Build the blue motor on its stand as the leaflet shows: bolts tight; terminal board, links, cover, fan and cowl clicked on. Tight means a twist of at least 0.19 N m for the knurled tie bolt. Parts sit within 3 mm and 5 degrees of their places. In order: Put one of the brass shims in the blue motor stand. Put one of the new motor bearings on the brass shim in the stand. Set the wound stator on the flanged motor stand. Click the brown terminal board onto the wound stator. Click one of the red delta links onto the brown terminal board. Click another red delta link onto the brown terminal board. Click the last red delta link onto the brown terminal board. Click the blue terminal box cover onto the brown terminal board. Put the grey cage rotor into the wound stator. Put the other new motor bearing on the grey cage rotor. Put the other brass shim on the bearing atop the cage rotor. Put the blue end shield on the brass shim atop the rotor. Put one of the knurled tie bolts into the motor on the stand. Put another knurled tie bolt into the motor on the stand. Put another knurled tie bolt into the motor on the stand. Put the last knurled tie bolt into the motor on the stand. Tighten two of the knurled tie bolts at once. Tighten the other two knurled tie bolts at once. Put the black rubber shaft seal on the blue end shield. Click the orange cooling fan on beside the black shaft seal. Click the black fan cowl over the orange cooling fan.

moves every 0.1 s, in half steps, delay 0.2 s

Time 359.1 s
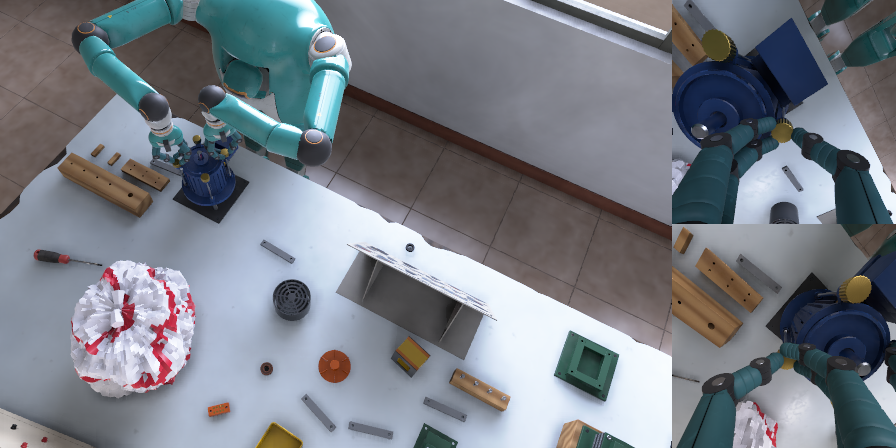C562 R393827469500600500594500534003t500491642i512504643m488518646e342769523 L429830478500600500588500548013t500516645i512484646m488487646e495773444

hold
R502504499500530500500t500511494i500500499m500483494
R502504499500562500500t500509496i500502500m500485495
R500504500500574500500t500507497i500503501m500487496
R498506501500576500500t500506498i500503502m500490498
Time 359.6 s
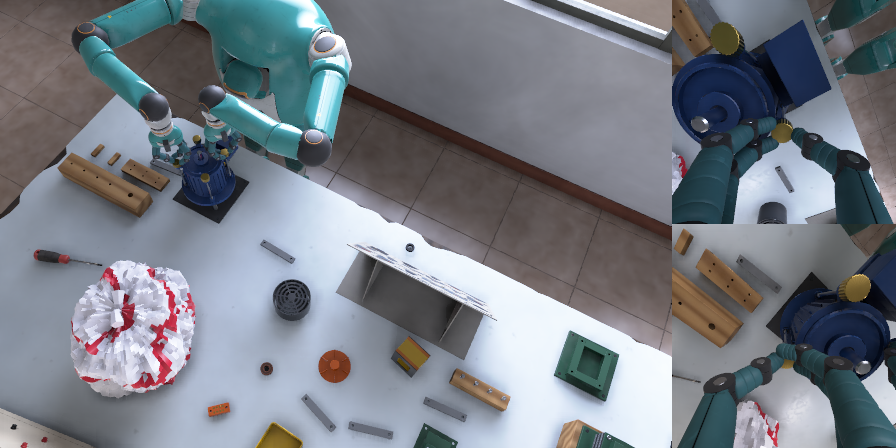C562 R393827469500600500598500521000t500491642i512500641m488517646e342769523 L429830478500600500586500551013t500516645i512484646m488487646e495773443

R497506504501576502500t500505498i500503502m500492498
R498506505501570502500i500502502m500491498
R499508503500544500500t500502500i500503502m500492498
R499508503500516500500
Rm500493498
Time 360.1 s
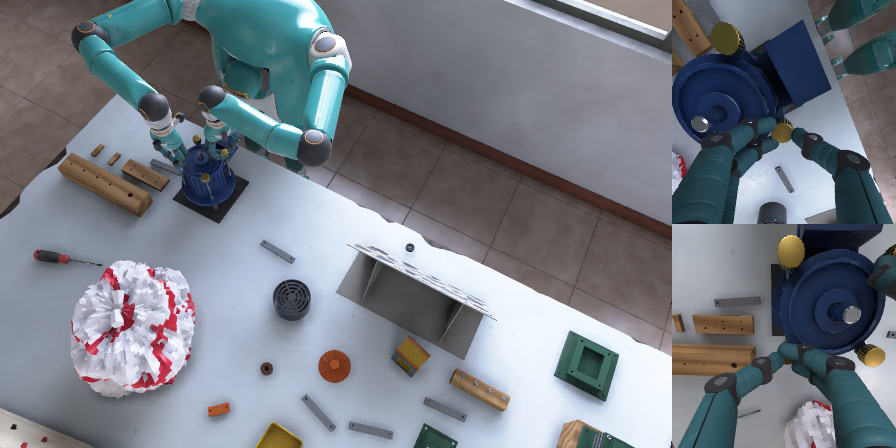C562 R393827468500600500590500456000t500492643i512502642m488516646e342768523 L429830478500600500586500551013t500516645i512484646m488487646e495772444

R500508504t500500501i500505502m500494498
R500500500500500500500t500498501i500506503m500496499
hold
hold
hold
R500500500500500500500
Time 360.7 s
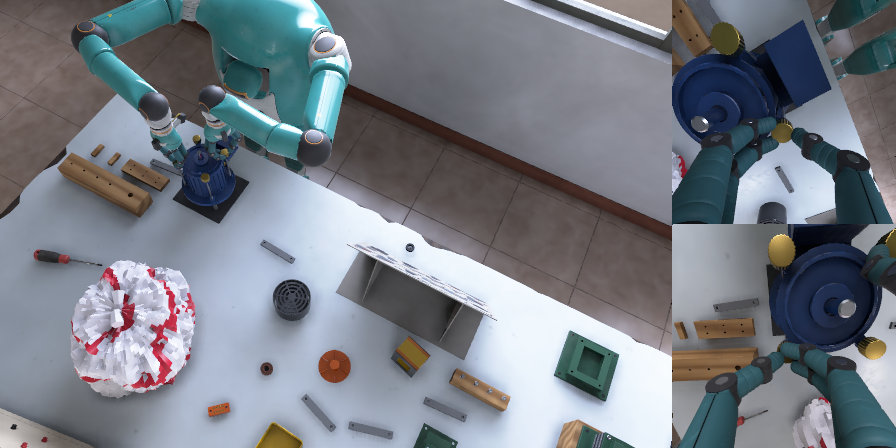C562 R393826468500600499588500453002t500491643i512504643m488515646e342768523 L429830478500600500586500551013t500516645i512484646m488487646e495773443

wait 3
Lt500478489m500515493
Rt500498500i500505502m500498499 Lt500489496i500510497m500507498
Rt500493501i500510502m500502500 Lt500501500i500500501m500499500
Rt500488502i500515503m500507501 Lt500502500i500498500m500498500
Rt500488502i500516503m500508501 Lt500502500i500497500m500497500
Rt500492501i500516503m500506500 Lt500503499i500496499m500497499
Ri500515503 Lm500497500
Ri500515503 Lt500503500
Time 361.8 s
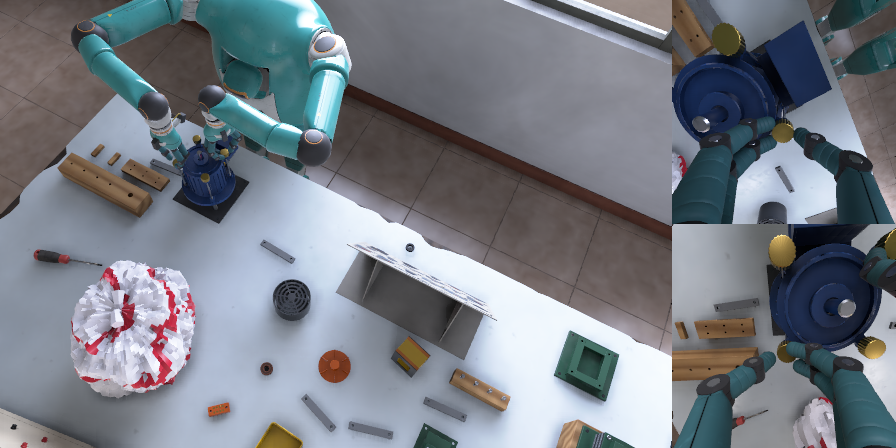C562 R393826468500600499588500453018t500481645i512512644m488519647e342767523 L429830478500600500586500551019t500519645i512482647m488485647e495772444

Ri500514503 Lt500501500i500499500
R500504500503472501500i500503500 L502500499500476500500t500501501m500496500
R500508504503428501500i500496499 L500500500500438500500
R500508504502404499500i500494499 L500500500500414500500t500501501
R499504503500398500500 L500500500502408499500i500499500
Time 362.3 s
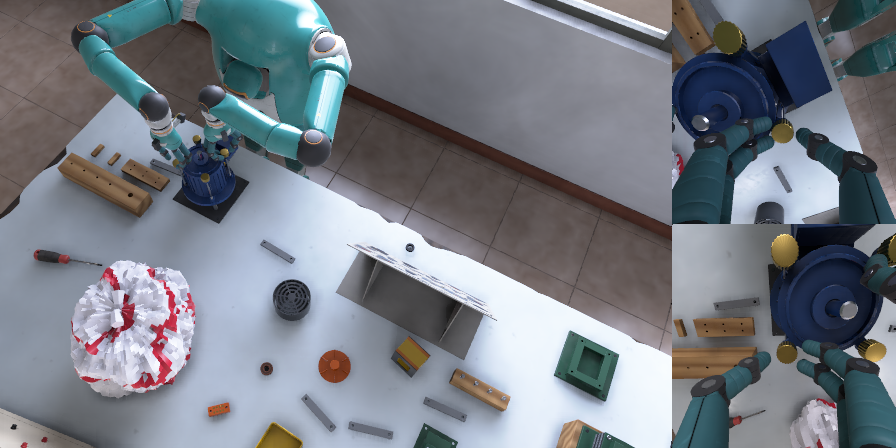C562 R393827468499600500592501460031t500477646i512528647m488522646e342768523 L429830478500600500582500557024t500522645i512479646m488481647e495772443

R500500500500396500500 L500500500502408499500
R500500500501396502500 L500502500502408499500
R500500500501396502500 L500500500500406500500e500490500
R500500500502396499500 L500500500499406498500
R500500500502396499500 L500500500502408499500
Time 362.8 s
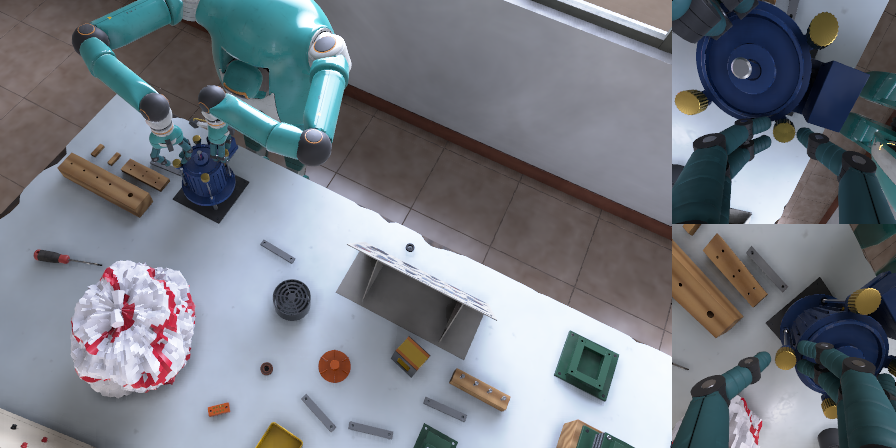C562 R393828469499600500586501552028t500477646i512523647m488522646e342770523 L429830478500600500512500599027t500523646i512478646m488478646e495772444

R500500500500396500500 L500500500502408499500
R500502500501398502500 L500500500502406499500
R500500500501398502500 L500500500500408500500e501490502
R500500500500396500500 L500502500500432500500
R500500500500396500500 L500506500500470500500
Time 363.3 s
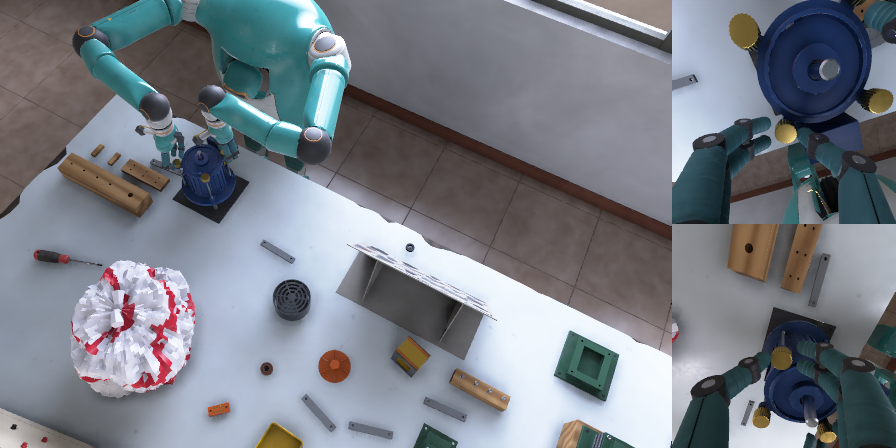C562 R393828469499600499505501600028t500477646i512522647m488522646e341772523 L429830478500600500430500572028t500523646i512478646m488478646e495770444

R500502500503396501500 L500508500502492499500
R501500502503396501500
R499506503500424500500t500502499
R498516501500466500500
R498516501500492500500
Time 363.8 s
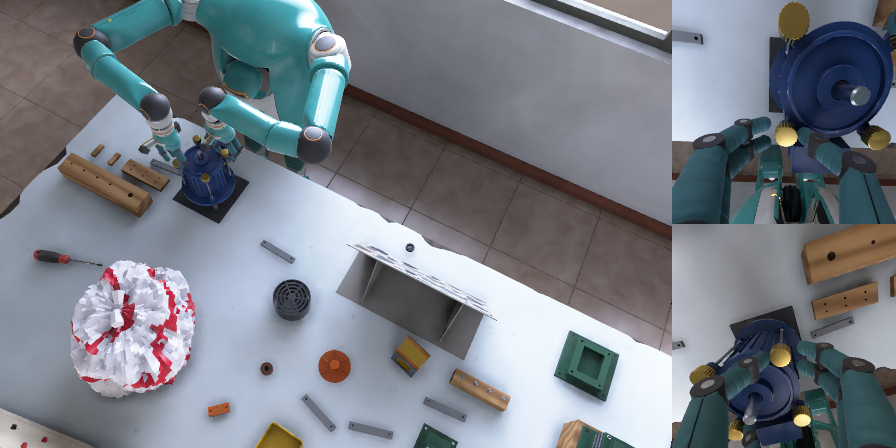C562 R393828469499600499419500559029t500476646i512522647m488522646e341773523 L429831478500600500412500547028t500523646i512478646m488478646e495770444

R500508500t500502500
hold
R498504501
Lt500499499
Rt500499500i500495500m500496500 Lt500494500i500504500m500505500
Lt500495500
Ri500495500m500496500 Lt500501500
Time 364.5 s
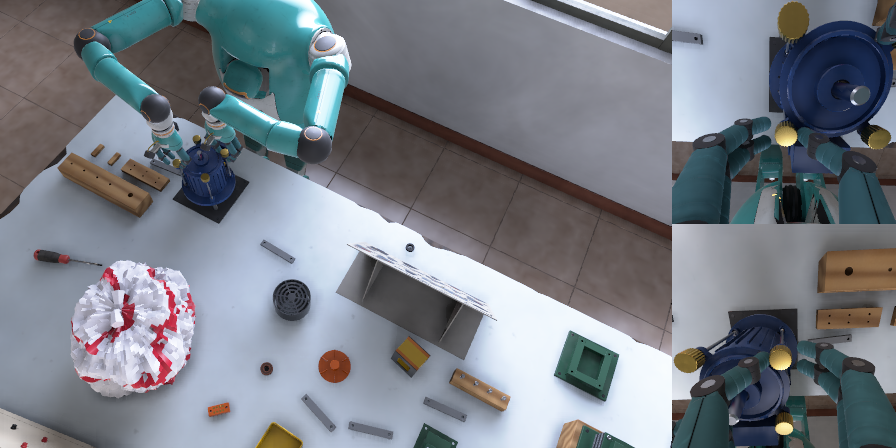C562 R393830469500600498411501546028t500477645i512522647m488522646e341774523 L429831478500600500412500547027t500523645i512478646m488478646e495770444

Ri500495500m500495500 Lt500502499i500504500m500505500
Rt500499500i500495500 Li500504500m500505500
Ri500495500m500496500 Li500504500
Rt500499501i500495500m500495500 Li500504500m500505500
Rt500498501i500495500 Li500504500m500505500
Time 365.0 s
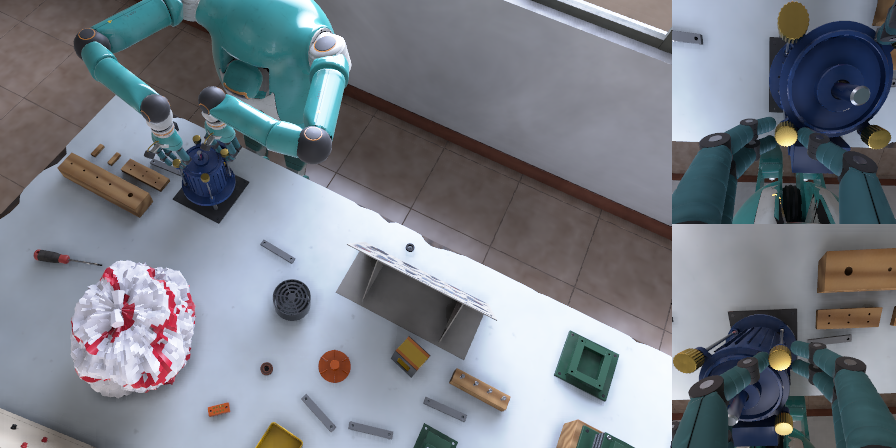C562 R393830469500600498411501546022t500476645i512515647m488515646e341774523 L429831478500600500412500547021t500523645i512484646m488486647e495770444

Ri500495500m500495500 Li500504500m500502500
Ri500499500m500495500 Li500504500m500500499
Rm500495500 Lt500492498i500506498m500508497
Ri500498499m500499500 Lt500478491i500516493m500518492
Rt500516495i500486494m500489495 Lt500472487i500521489m500523489
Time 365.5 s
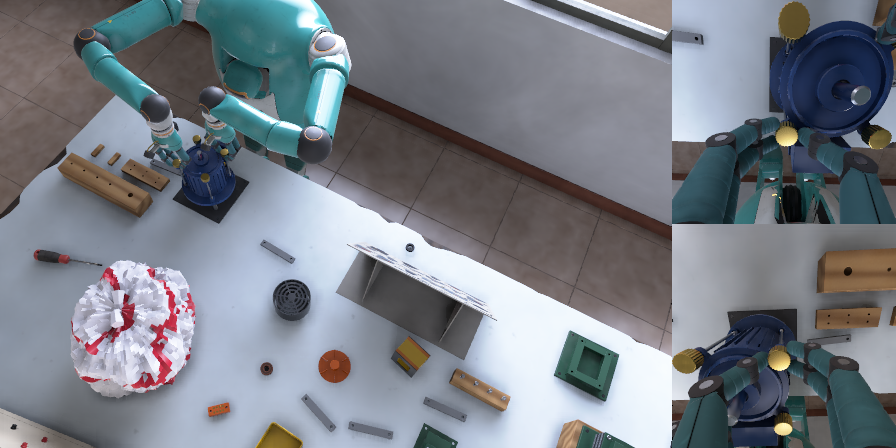C562 R393830469500600498411501546018t500475645i512511647m488510647e341774523 L429831478500600500412500547019t500523645i512487647m488488647e495770444

Rt500530486i500475487m500479488
Rt500539478i500469482m500472482 Li500521490
Rt500534482i500473485m500476486 Lt500474488m500522489
R500502500500508500500t500530485i500475487m500479489 L500498500500508500500
R498502501500520500500t500533483i500472485m500477487 L500498500498520501500i500520490
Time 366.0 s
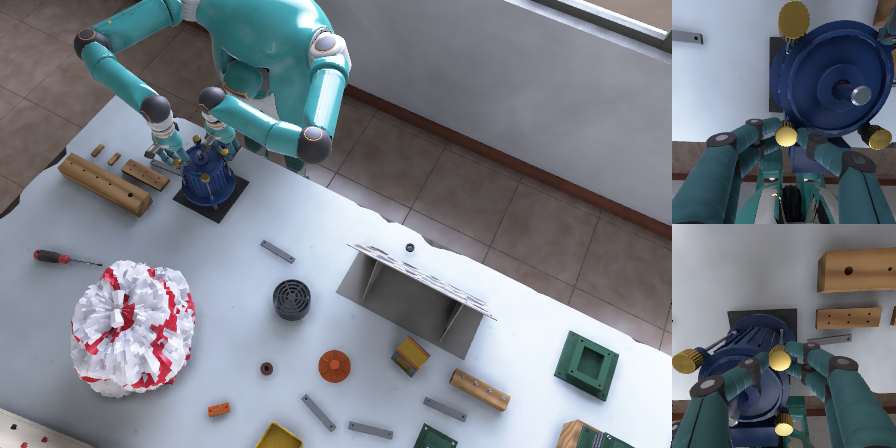C562 R393830469500600498411500546013t500478644i512509646m488507645e341775523 L429831478500600500412500547014t500520644i512489646m488490646e495770444

R498502501500528500500t500536480i500469483m500474485 L500498500498526501500t500472486i500522489m500523488
R498502501500530500500 L500498500500528500500t500469484i500525487m500525487
R498502501500526500500 L500498500500526500500t500465480i500527485m500528484
R500500500500498500500 L500500500500498500500t500464479i500528484m500529483
R500500500500490500500
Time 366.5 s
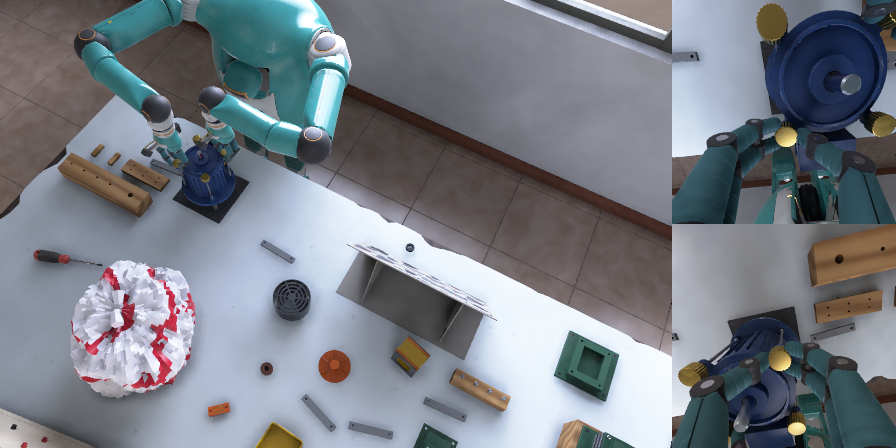C562 R393830469499600498422500562013t500478644i512509646m488507645e341774523 L429831478501600500422501563013t500520644i512489646m488491646e495770444

hold
hold
hold
L500500500500512500500
L500500500500524500500
L500500500500528500500
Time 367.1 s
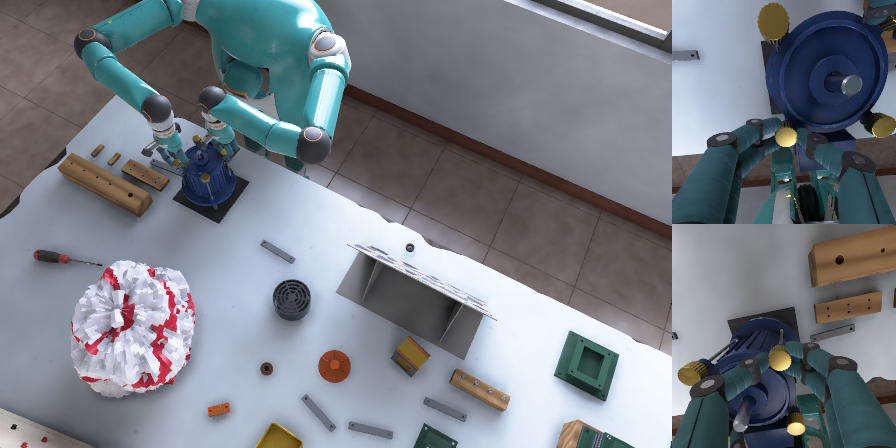C562 R393830469499600498420500559013t500478644i512509646m488507645e341774523 L429831478501600500420501560013t500520644i512489646m488491646e495770444

L500500500500528500500
L499500498501520502500
L497498499501514502500i500529484m500526485
L497498499500510500500
L497500499500510500500
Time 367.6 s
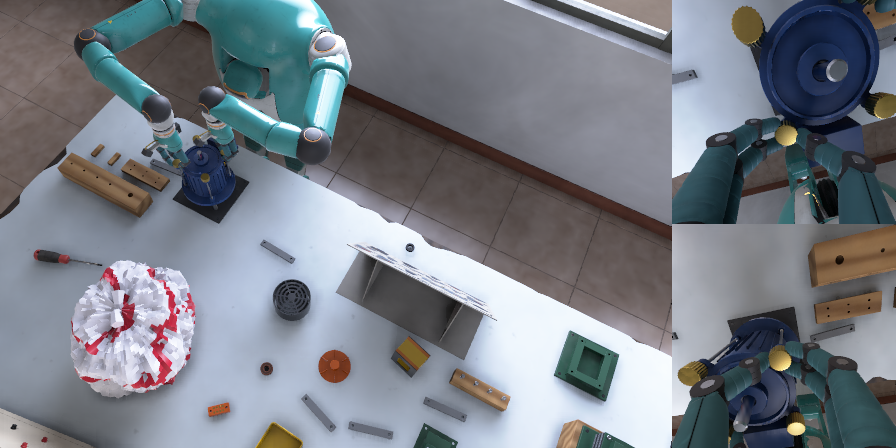C562 R393830469499600498420500560013t500478644i512509646m488507645e341774523 L429831478501600500435501576012t500520644i512488646m488493645e495771444

L497500499500510500500
L497498499501510502500
L497498499501518502500
L496500497498524501500
L496498497498520501500i500531483m500523486
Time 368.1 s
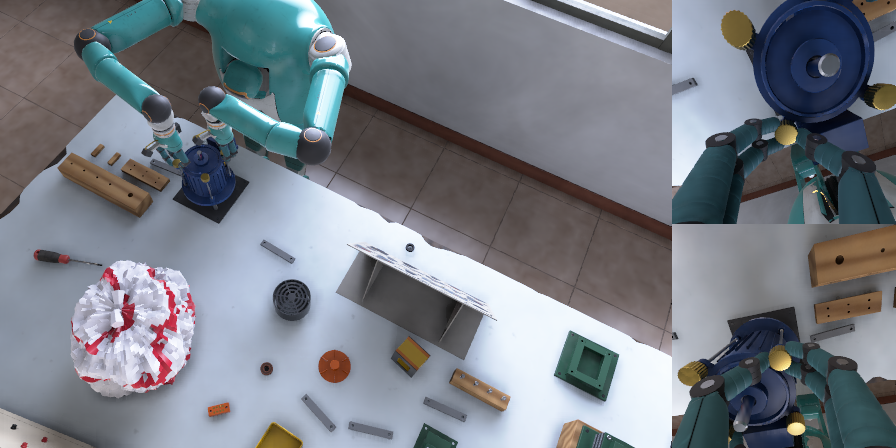C562 R393830469499600498420500560013t500478644i512509646m488507645e341774523 L429831478501600500441501581012t500520644i512488646m488494645e495771444

L496498497501514502500
L496498497501512502500
L495498498500510500500
L495498498500510500500i500532482m500520488
L494498497501512502500
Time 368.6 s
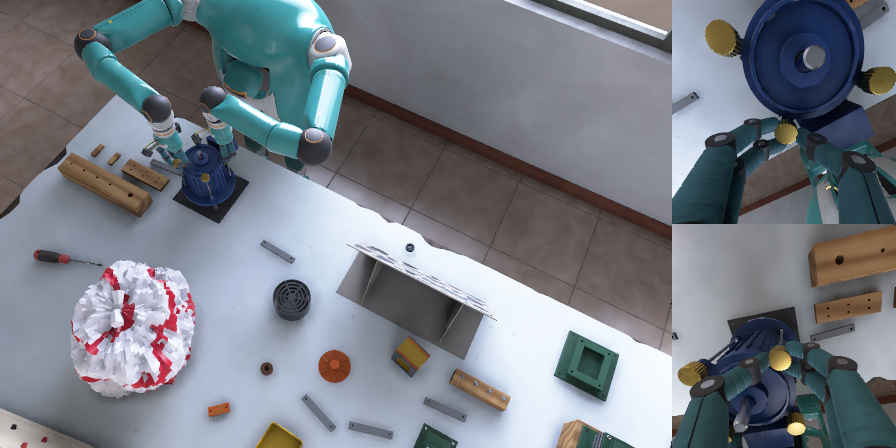C562 R393830469499600498420500560013t500478644i512509647m488507645e341774523 L430831478501600500455501589011t500519644i512487646m488496645e495771444

L494498497501516502500
Ri500469481 L494498497501522502500
L494498497501526502500i500533481m500517490
L492498497501526502500
L492498497500518500500i500535480m500513492
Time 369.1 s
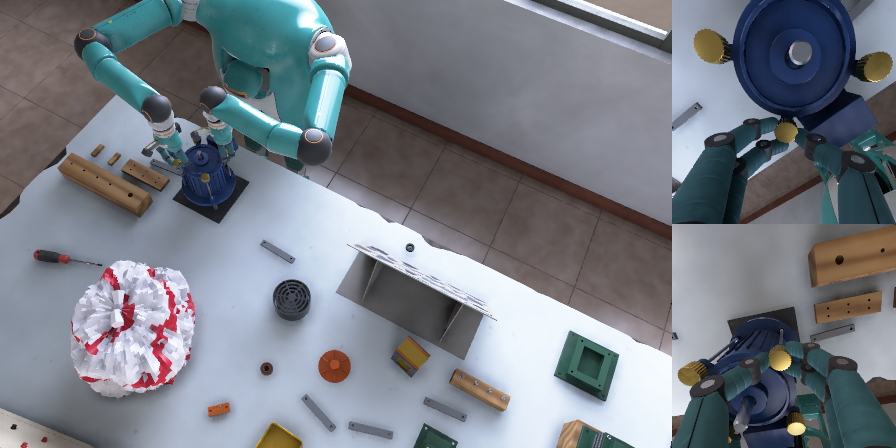C562 R393830469499600498420500560013t500478644i512509646m488507645e341774523 L430831478501600500467501594009t500519644i512486646m488499644e495772444

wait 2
Rt500528486i500476487m500481490 Lt500474486i500528486m500509495
R500498500t500510496i500491496m500493497 Lt500490497i500510497m500503499
Rt500499500i500501500m500501500 L492496497t500501500i500499500m500499500
R500498500t500498500i500502500m500502500 Lt500502500i500498500m500498500
Rt500497500i500503500m500503500 L492496497t500503500i500498500m500497500
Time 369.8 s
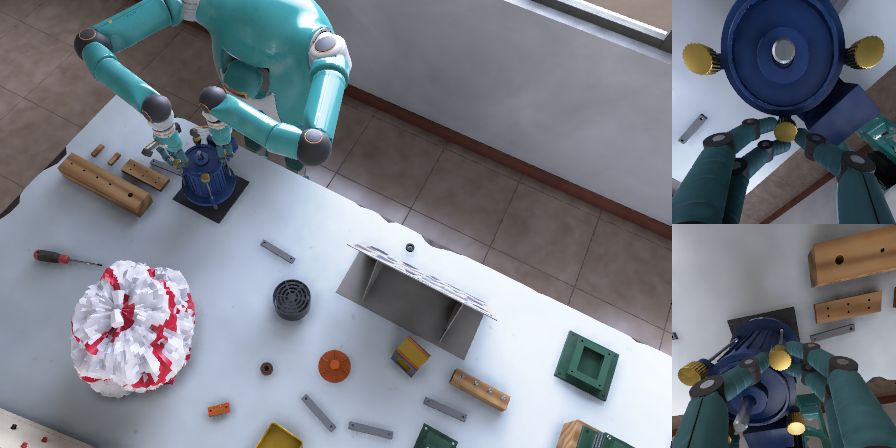C562 R393830469499600498420500560014t500477644i512510647m488507646e341774523 L430831478502600500479501598009t500519644i512485647m488500643e495772444

Rt500496500i500503500m500503500 Lt500504500i500497500m500496500
R497498499t500495500i500511499m500513500 Lt500506501i500494500m500481502
Rt500497501i500512499 Lm500476502
Rt500500501i500508500 Lt500501501i500497499m500473502
Rt500503501i500503500 Lt500498501i500499500m500483502
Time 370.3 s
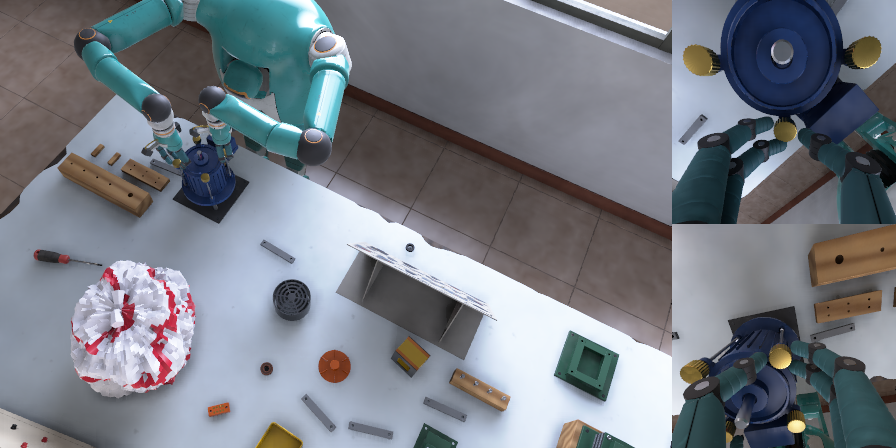C562 R393830469499600498420501560027t500472644i512518647m488515646e341774523 L429831478501600500480500598022t500525644i512479647m488492644e495772444

Rt500505500 Lm500497501
Rt500504500i500499500m500501501 Lm500504501
L498502501
L498502501
Rt500502500 Lm500502500
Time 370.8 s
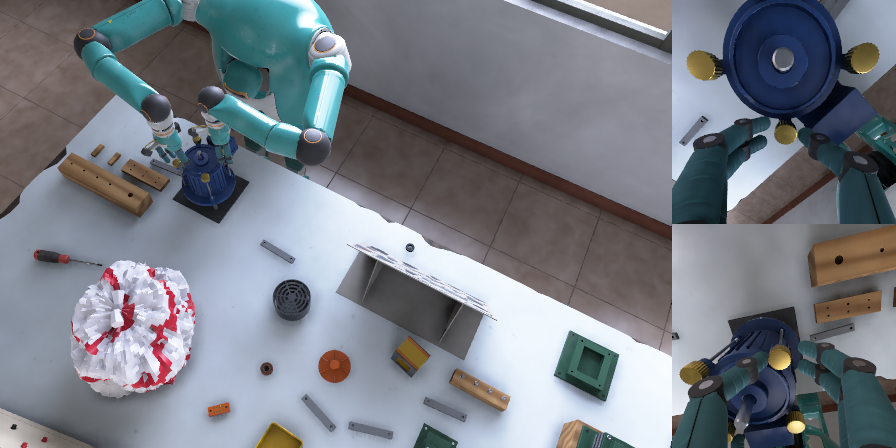C562 R393830469499600498420501560031t500475645i512523647m488523646e341774523 L429831478501600500480500598031t500524646i512477647m488475646e495772444

hold
R500496500t500501500i500501500m500501500 L500494500t500501500i500499500m500499500
R500486500 L500486500501500502500
R498474505502506499500t500500499 L502474495499492503500
R493462513504516498500 L506466486498480501500
R488462529502536499500 L512466471500460500500e526470502
